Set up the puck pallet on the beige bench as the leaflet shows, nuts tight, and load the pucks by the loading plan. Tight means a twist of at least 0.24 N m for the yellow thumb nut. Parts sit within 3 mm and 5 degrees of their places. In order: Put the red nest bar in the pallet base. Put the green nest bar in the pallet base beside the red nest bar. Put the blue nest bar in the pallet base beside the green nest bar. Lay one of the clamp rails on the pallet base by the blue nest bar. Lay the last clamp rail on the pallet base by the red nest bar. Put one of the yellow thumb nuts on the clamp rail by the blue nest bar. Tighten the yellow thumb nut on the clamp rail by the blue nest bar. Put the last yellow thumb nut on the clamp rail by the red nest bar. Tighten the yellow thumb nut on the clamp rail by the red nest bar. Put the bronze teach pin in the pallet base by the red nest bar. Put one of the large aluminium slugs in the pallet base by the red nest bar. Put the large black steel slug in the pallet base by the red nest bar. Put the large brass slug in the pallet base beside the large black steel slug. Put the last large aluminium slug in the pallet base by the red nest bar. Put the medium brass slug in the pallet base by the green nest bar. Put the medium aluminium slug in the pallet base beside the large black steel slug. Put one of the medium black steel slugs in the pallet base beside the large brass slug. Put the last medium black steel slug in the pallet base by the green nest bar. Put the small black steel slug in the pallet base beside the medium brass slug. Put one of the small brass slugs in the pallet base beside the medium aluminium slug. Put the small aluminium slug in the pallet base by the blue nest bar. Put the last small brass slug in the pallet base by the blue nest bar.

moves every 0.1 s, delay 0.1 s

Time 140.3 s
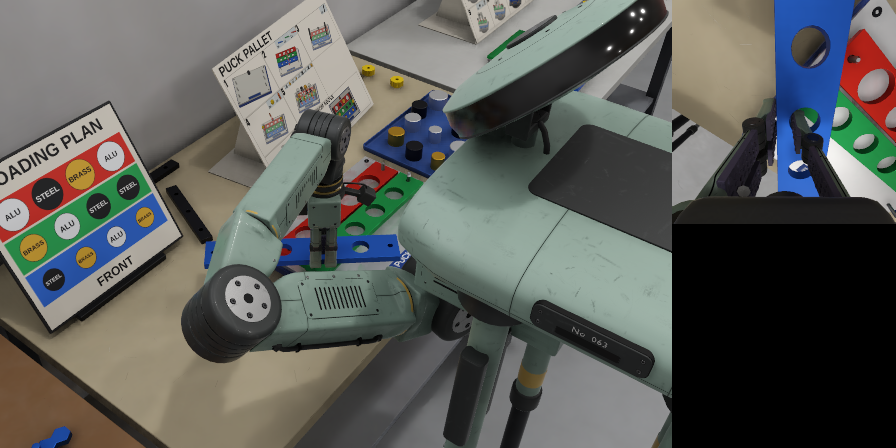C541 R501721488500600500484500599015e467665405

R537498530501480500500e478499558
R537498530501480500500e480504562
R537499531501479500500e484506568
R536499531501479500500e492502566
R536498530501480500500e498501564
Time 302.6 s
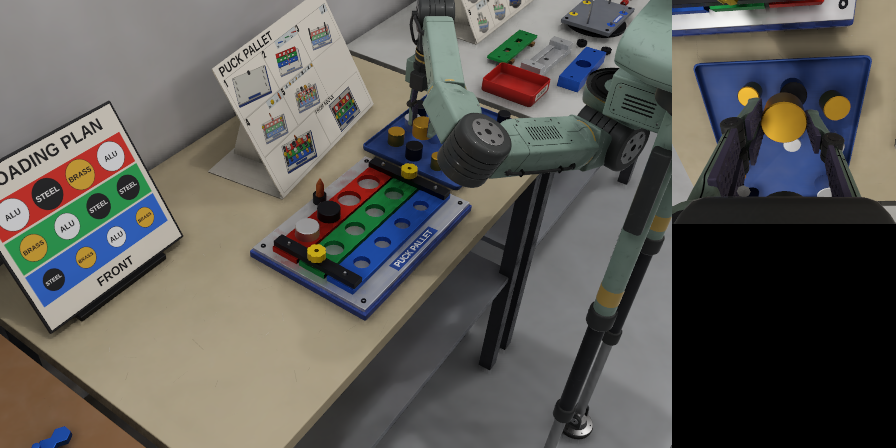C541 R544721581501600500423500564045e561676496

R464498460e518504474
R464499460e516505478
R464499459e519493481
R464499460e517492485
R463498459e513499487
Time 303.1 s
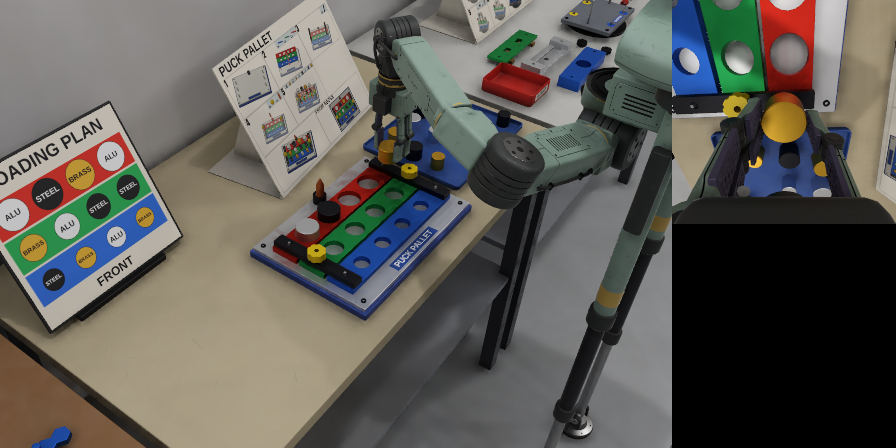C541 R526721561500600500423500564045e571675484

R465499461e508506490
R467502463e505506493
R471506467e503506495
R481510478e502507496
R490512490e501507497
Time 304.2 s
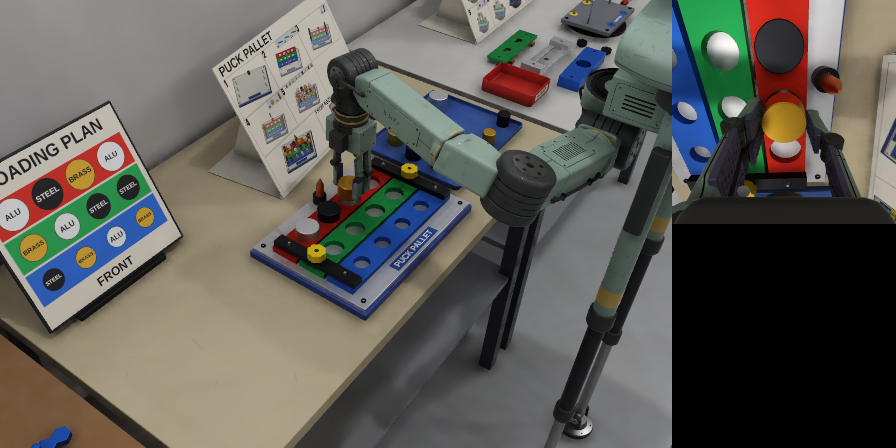C541 R509726542500600500423500564045e573680480

R501504501
R501510501
R501512500
R500510499
R500506500
hold
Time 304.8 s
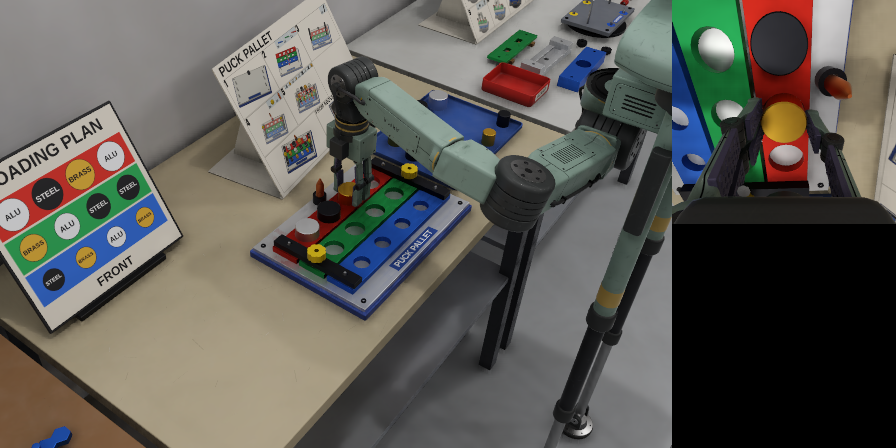C541 R509731542500600500423500564045e573683480

hold
R500501500500500500511
hold
hold
hold
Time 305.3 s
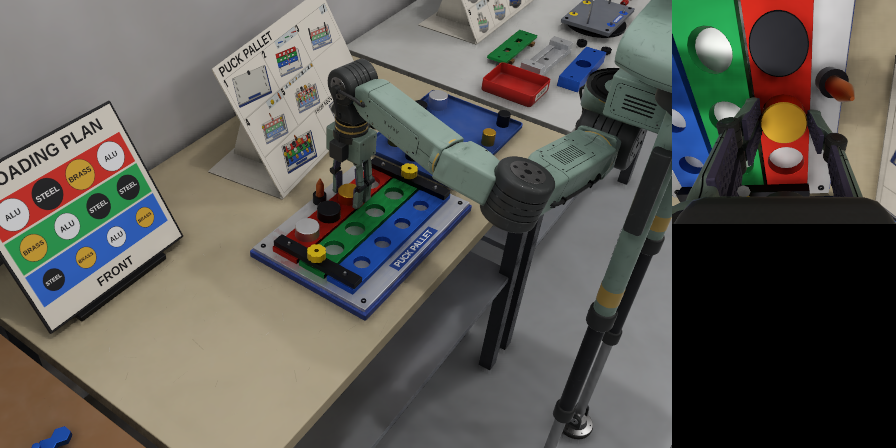C541 R509732542500600500423500564056e573683480

hold
hold
R500495500
R500485500
R505479508500500500504
R513480522
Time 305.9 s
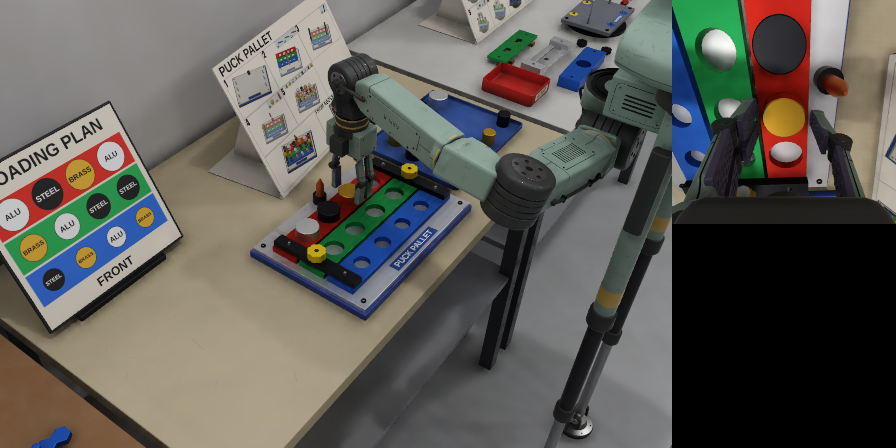C541 R511725545500600500423500564059e573680480

R519486536
R523494542
R526498547
R527500547
R526500546
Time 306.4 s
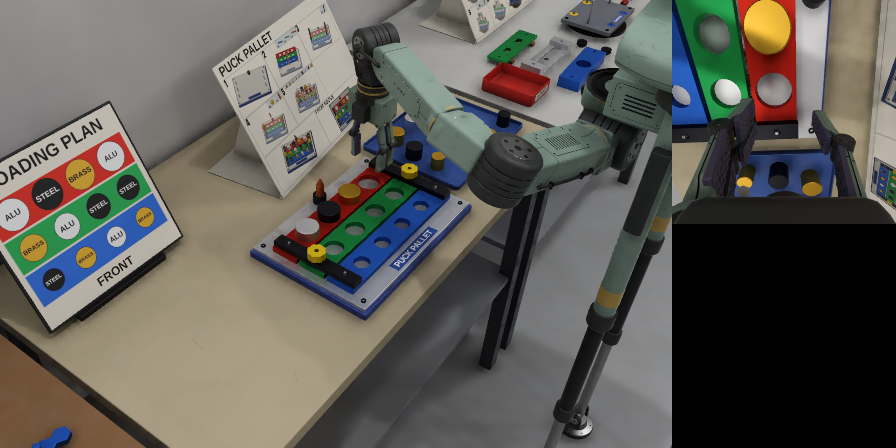C541 R524723568500600499423500564060e567676489

R526500547
R526500547
R526500547
R525500546
R526500546
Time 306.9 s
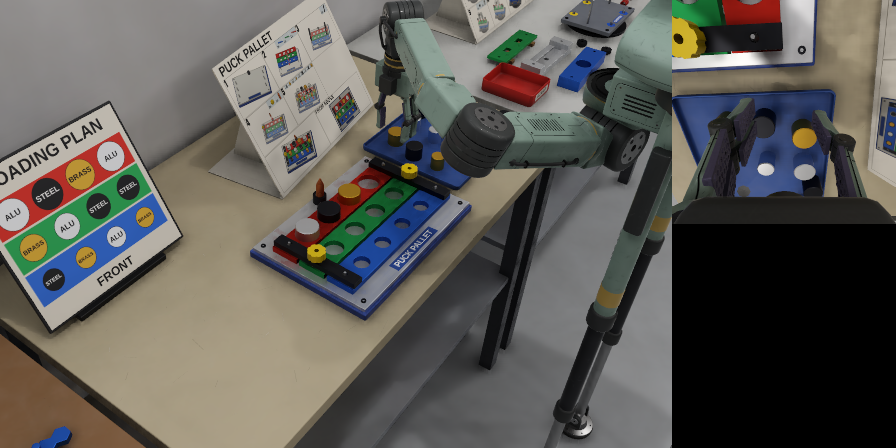C541 R538723594500600499423501564060e557671504

R527500547
R526500547
R526500547
R526500547
R526500546
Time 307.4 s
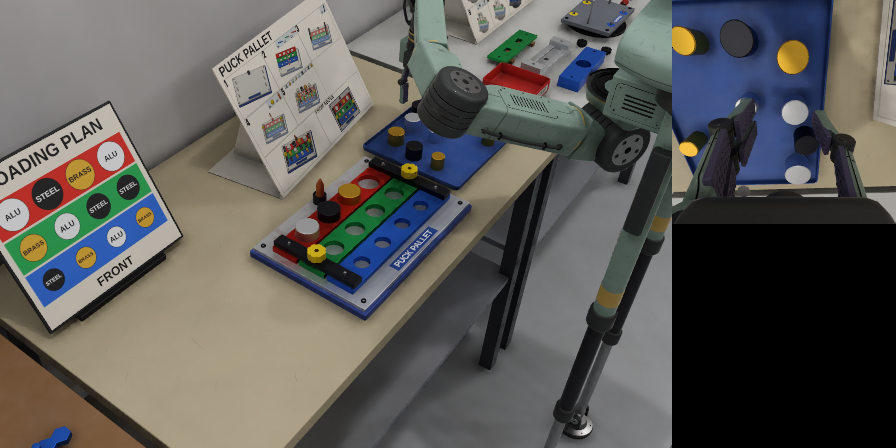C541 R551723617500600499423501564060e550667527

R526500546e490507547
R525500545e491511547
R523502543
R518506532
R512511520
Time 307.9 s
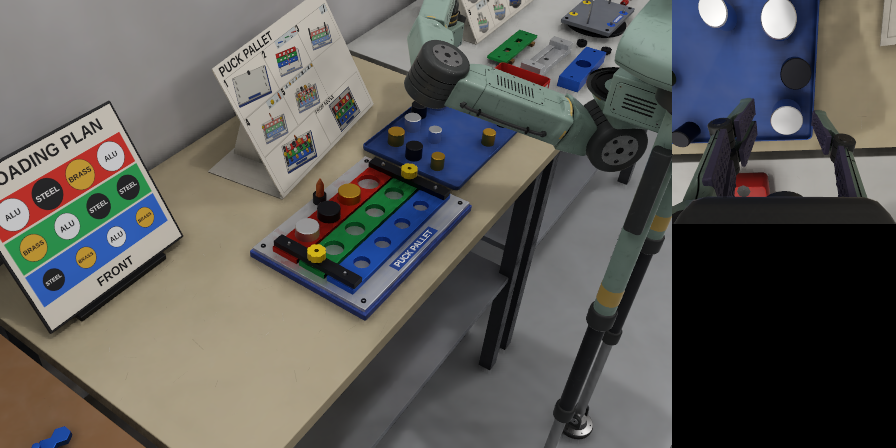C541 R563724640500600499423501564060e547669551

R504511508
R501505503
hold
hold
hold
R500507499
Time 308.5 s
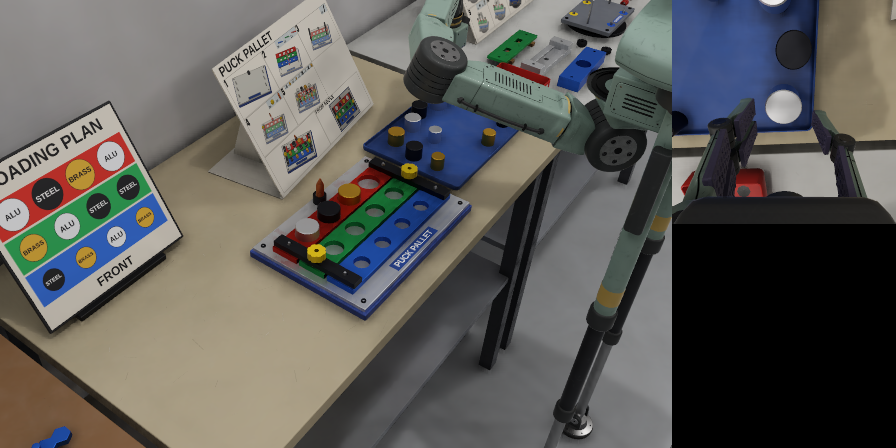C541 R565727642500600500423500564060e547670553

R500514499
R500518500
R500518501
R500515500
R500511500
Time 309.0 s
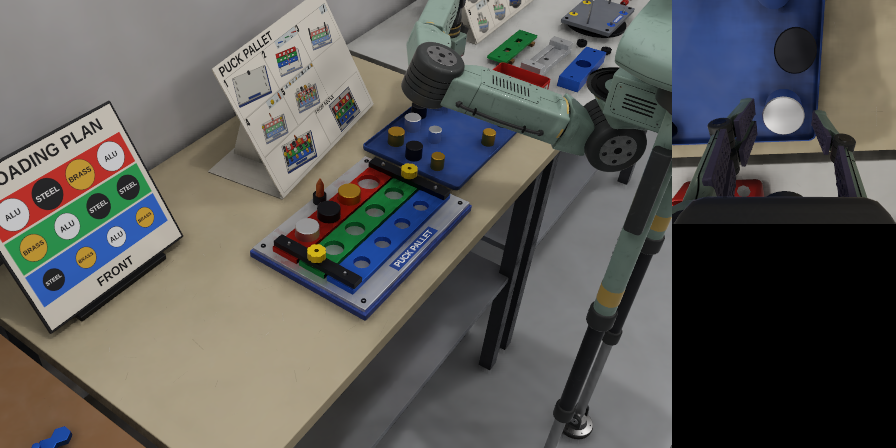C541 R565734642500600499423500564060e546674554

R500505500
hold
hold
R500500500500500500475
hold
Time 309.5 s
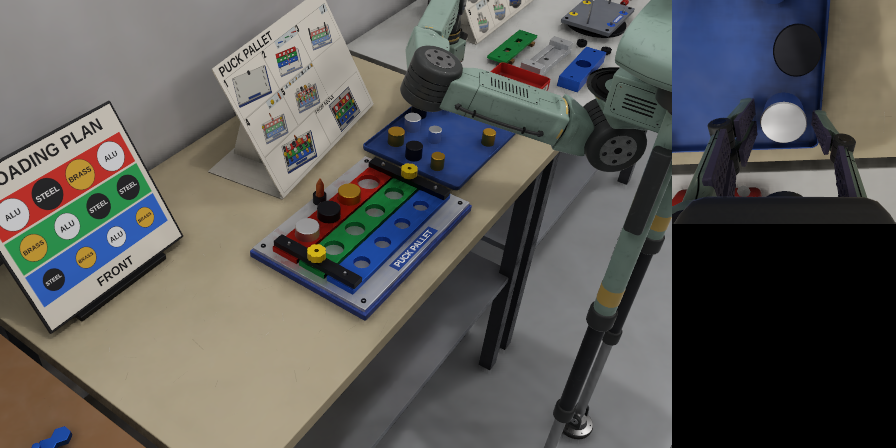C541 R565736642500600500423500564058e546675554

hold
hold
hold
hold
hold
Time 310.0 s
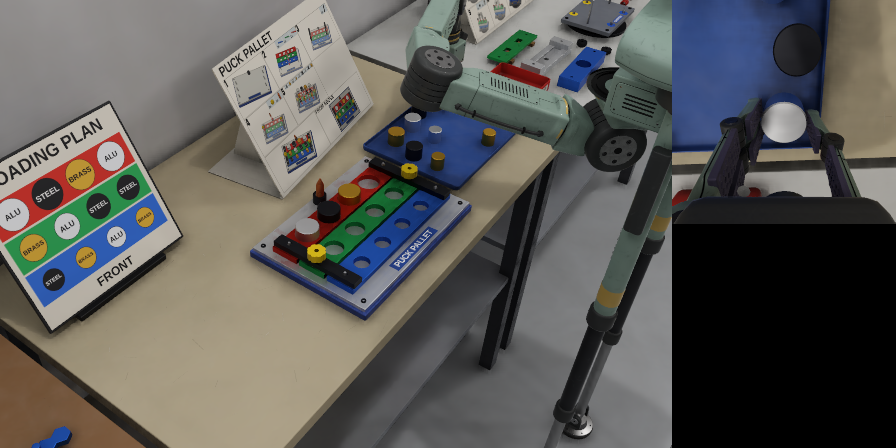C541 R565736642500600500423500564045e546675554

hold
R500498500
R499490499
R498480497
R494472489
